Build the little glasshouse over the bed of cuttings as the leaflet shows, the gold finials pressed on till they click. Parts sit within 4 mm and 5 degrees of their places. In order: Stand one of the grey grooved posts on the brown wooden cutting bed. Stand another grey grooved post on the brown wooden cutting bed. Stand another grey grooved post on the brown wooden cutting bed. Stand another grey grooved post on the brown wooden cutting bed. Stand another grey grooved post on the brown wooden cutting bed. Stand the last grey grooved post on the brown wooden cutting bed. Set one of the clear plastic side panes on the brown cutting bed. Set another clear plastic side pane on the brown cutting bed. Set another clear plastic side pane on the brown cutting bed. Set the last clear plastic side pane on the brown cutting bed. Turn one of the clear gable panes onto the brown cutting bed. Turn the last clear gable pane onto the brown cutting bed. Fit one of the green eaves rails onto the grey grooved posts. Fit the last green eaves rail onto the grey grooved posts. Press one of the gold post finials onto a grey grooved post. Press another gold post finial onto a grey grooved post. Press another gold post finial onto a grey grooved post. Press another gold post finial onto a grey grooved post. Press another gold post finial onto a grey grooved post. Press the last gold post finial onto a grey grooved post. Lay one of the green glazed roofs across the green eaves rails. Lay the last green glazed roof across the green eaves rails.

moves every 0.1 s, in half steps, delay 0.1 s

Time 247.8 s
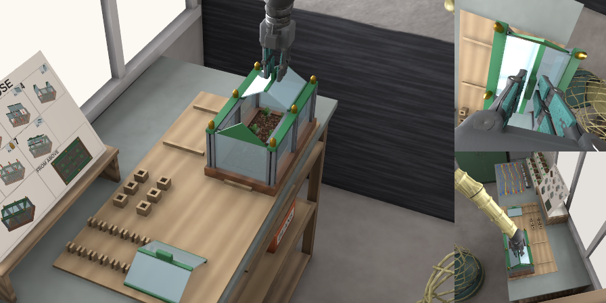C540 R535737613501600499591499458024e577586551

R500482500
R499462498
R497442492
R493436483500496500504
R480448460500486500500
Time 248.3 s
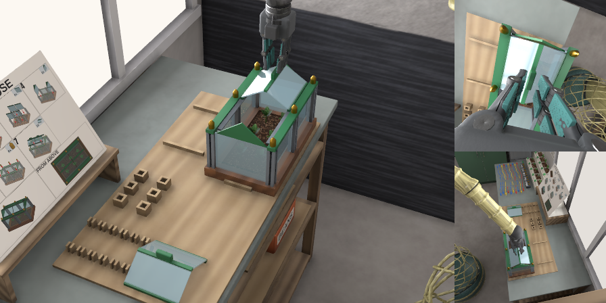C540 R535728613500600499591499459024e580583547

R466472436500476500500
R454494418499470498500
R450510408499468498500
R449520407500468500500
R451524407500468500500
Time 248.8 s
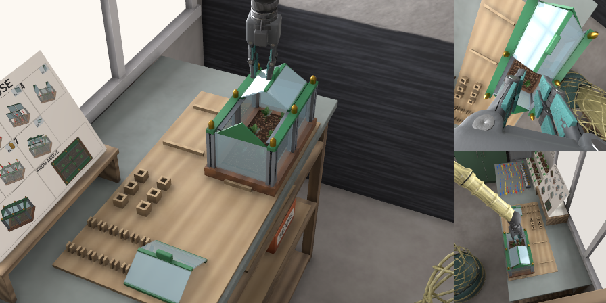C540 R524724593501600499598499482028e583580535

R451526407500468500500
R450528408498468501500
R449526407498468501500
R450524408498468501500
R451526407498466501500
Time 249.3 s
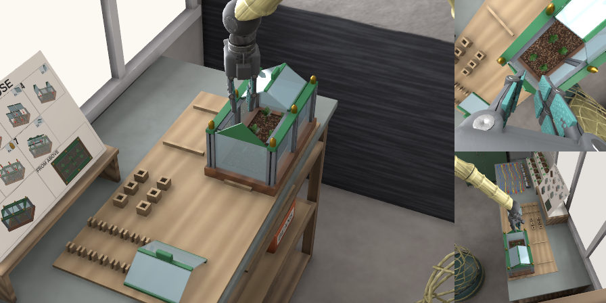C540 R510731568502600500599498513028e578584525

R451526407498468501500
R450524408498468501500
R451526407498468501500
R450526408500468500500
R450526408500468500500
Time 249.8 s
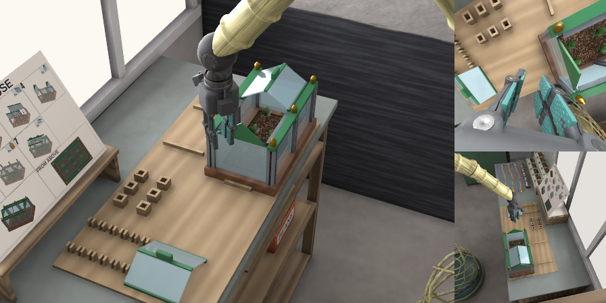C540 R497738543502600500591498542028e571590517

R450526406498466501500
R451526407498466501500
R450524408498468501500
R450526408498468501500
R451526407498468501500
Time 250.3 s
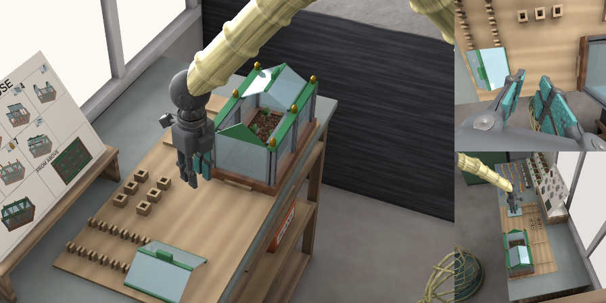C540 R483745518502600500573498568028e564599507

R452526409498468501500
R452530412498468501500
R453538413498470501500e463548491
R460554423498474501500e458552499
R468562442499480503500e461556493
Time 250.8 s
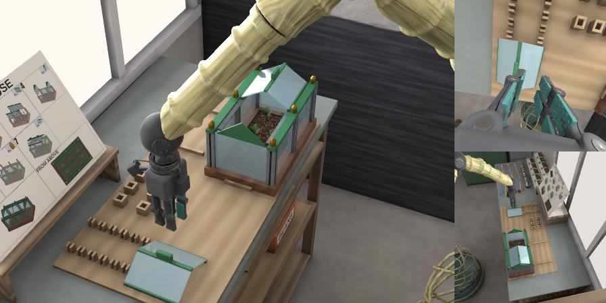C540 R470754494502600500550499586028e555611500

R482558466499488503500
R495544486
R502522499
R501506502498500501500
hold
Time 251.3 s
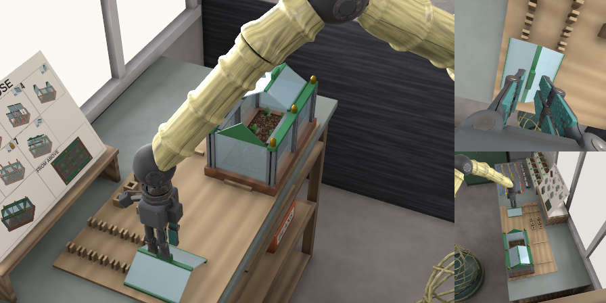C540 R466766488501600500543499590028e548622499

hold
R500512500
R500524500502500499500
R500532500
R500532500
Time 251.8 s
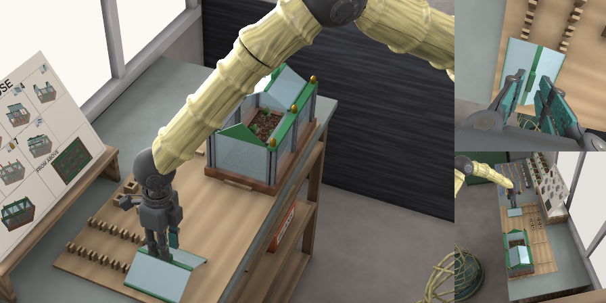C540 R466769488502600501543499590028e547623499

R500526500
R500518500
hold
hold
R500498500500500500472
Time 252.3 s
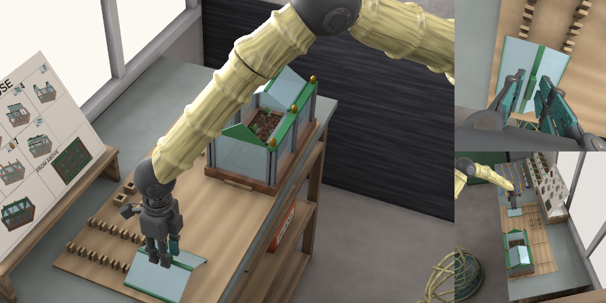C540 R466775488502600501543499590028e545627498

hold
hold
hold
hold
hold
R501484497
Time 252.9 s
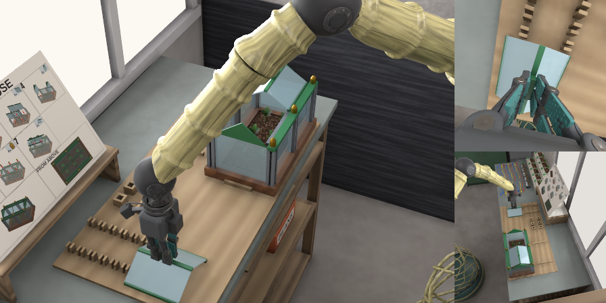C540 R466774488502600501543499590012e545627498

R502466499
R501438502
R503416505500502500500
R510404518500508500500
R518402534500516500500
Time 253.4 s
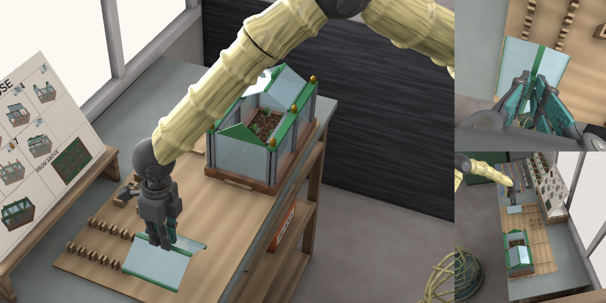C540 R467760488501600501544499590011e550619499

R527408550500524500500
R536418563500530500500
R542432573501534497500
R543440577501536497500
R544450579500536500500
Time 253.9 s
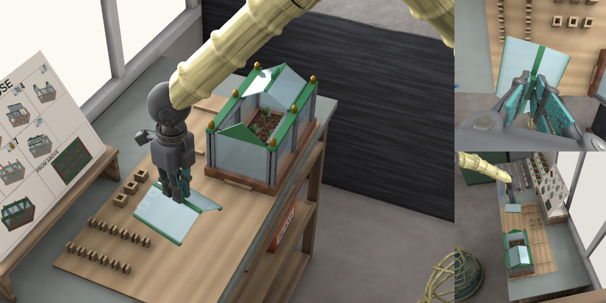C540 R476738504501600500566499575011e563601504

R545456581502538499500
R545460581502538499500
R544464579502536499500
R544468579500538500500
R544468579500538500500
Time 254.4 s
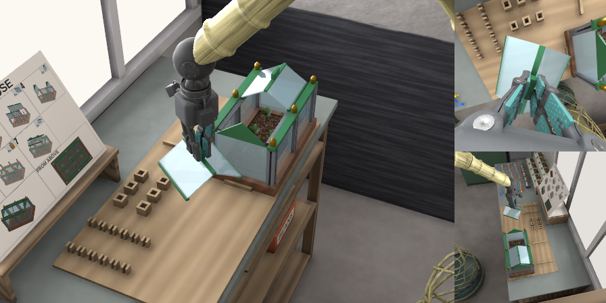C540 R488727525501600500588499548011e574590509

R544468579502538499500
R544466579502538499500
R545468576502536499500
R546468578501536497500
R546468578499538498500
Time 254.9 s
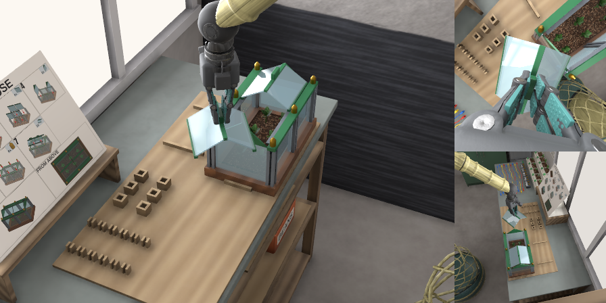C540 R500719547501600500599499514011e583582513

R543468577500538500500
R546474578502536499500
R545478576502536499500
R545490576502536499500
R542502576502536499500
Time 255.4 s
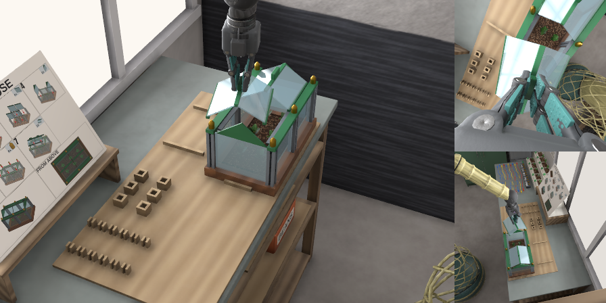C540 R512712568501600499598499479011e589578517

R534522564502530499500
R527544547502524499500
R516568528502514499500
R506580513501506502500
R504572502
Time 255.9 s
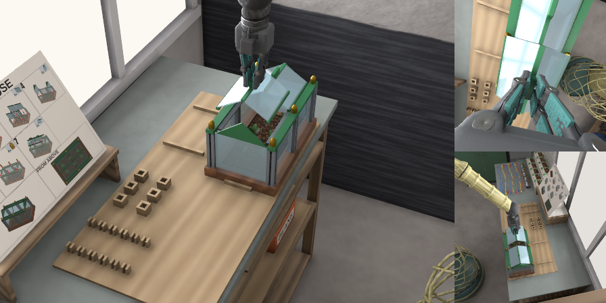C540 R519723581502600499591498458012e584580523

R502550499
R501522497
hold
hold
hold
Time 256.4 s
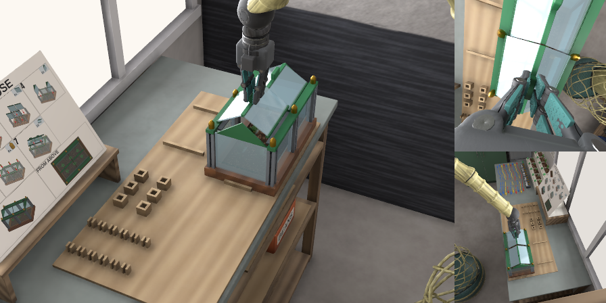C540 R519732581501600499590499457011e578584528

hold
R501504497499500498500
R502508496
R502510499
R500508500
R502508499
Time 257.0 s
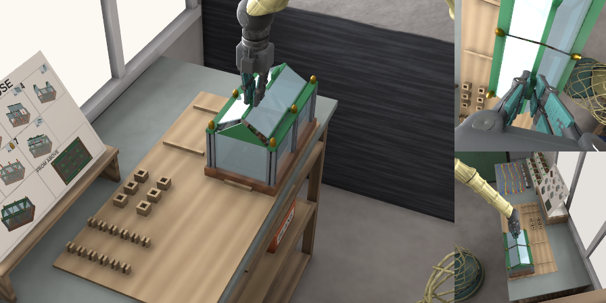C540 R520734581502600499591498458011e576585528

R502508499
R500508500
R500508500
hold
hold
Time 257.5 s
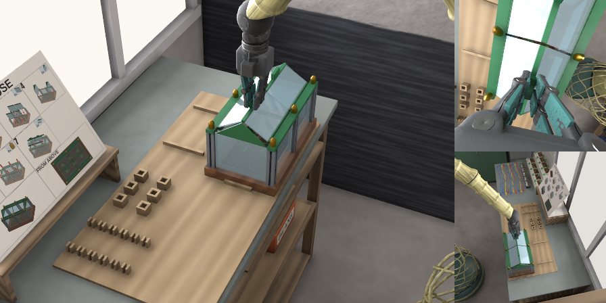C540 R520737581501600499591498458012e575586529

R502500499499500498500
hold
R500500500
R500500500500500500512
hold
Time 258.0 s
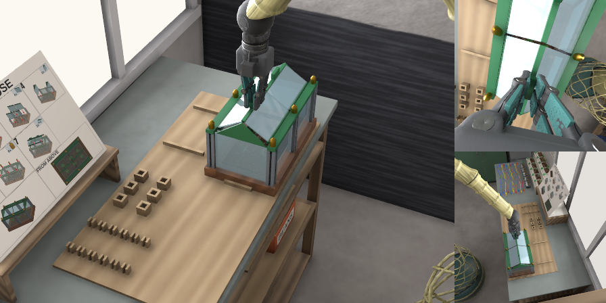C540 R520737581502600498591498458011e575586530

hold
hold
hold
hold
R500484500
R500464500500500500540
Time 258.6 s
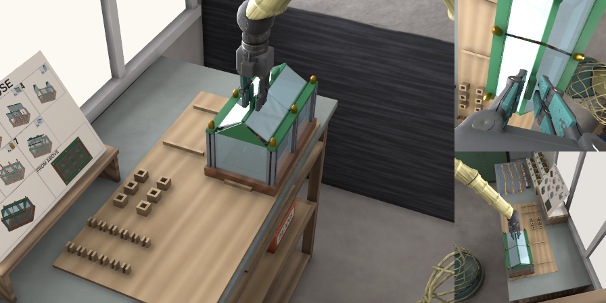C540 R520737581502600498591497458024e575586530

R501438497500500500540
R501420497500500500540
R501412497500500500525
R500416500
R500434500
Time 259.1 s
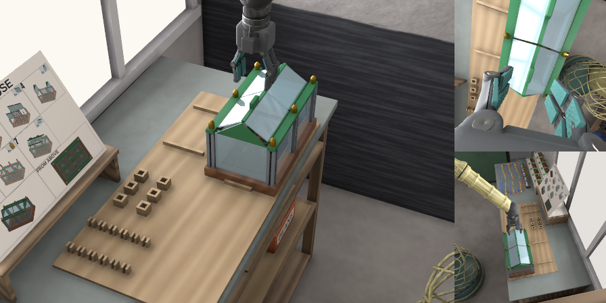C540 R520718581501600498590498457070e585580523

R500456500
R500478500
hold
hold
hold
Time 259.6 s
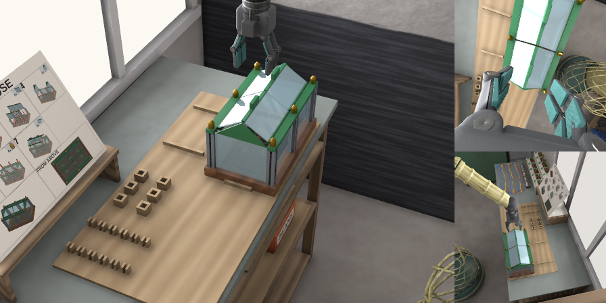C540 R520709581502600498590498457070e590577520

hold
hold
hold
hold
hold
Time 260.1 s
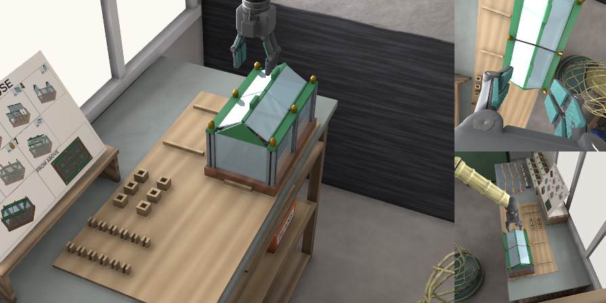C540 R520710581502600498590498457070e590577520

hold
hold
hold
hold
hold
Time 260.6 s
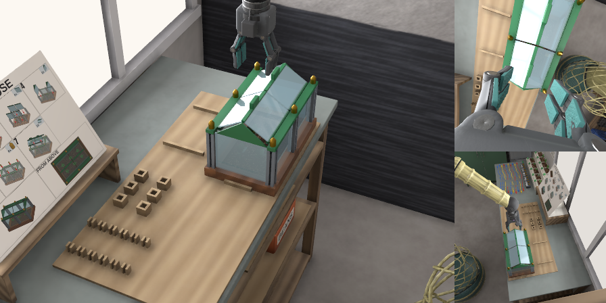C540 R520710581502600498590498457070e590577520

done
